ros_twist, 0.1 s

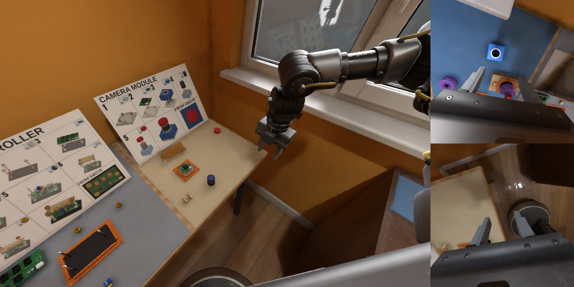R 480 -269 134, 0 0 -100, -82 -57 0, 50. L 257 790 142, 4 -4 -100, 66 -75 6, 72. Base. Camera 129 -15 591, 68 -13 -73, -18 -98 0

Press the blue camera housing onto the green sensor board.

right_twist: {linear: {x: 0.000, y: 0.000, z: 0.000}, angular: {x: 0.00, y: 0.00, z: 0.00}}
right_gripper: {position: 0.050}
left_twist: {linear: {x: 0.000, y: 0.053, z: -0.129}, angular: {x: 0.16, y: 0.10, z: 0.06}}
left_gripper: {position: 0.072}
cmd_vel: {linear: {x: 0.000, y: 0.000}, angular: {z: 0.00}}
